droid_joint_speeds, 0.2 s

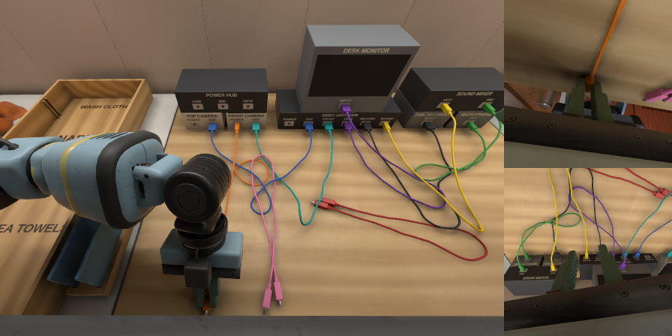R joints 152 75 -95 113 101 -96 24, 463 -388 234, 24 6 -97, -26 97 0, 32. L joints 109 27 -92 126 106 -88 -84, 255 74 17, -50 3 -87, -6 -100 -1, 11. Torso joints 340. Base. Head 0 53. Camera 210 0 433, 60 0 -80, 0 -100 0

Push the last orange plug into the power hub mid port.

[0.00, 0.00, 0.00, 0.00, 0.00, 0.00, 0.00, 0.71, 0.11, 0.00, 0.14, 0.05, 0.19, -0.07, 0.08, 1.00, 0.000, 0.000, 0.000, 0.00, 0.00, 0.00]
